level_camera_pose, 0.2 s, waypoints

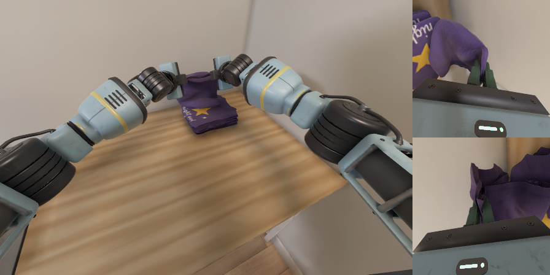R 32 294 661, -32 44 84, 18 90 -40, 8. L -88 283 602, 27 34 90, -18 -90 39, 8. Base. Head -6 45. Camera 469, 0 71 71, 100 0 0
R508573415468544584518590460008 L478571400527534590482410539008 B500500500 E500500

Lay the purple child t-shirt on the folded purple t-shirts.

R508574414468544584518590460004 L479571399527533590482410539007 E500502
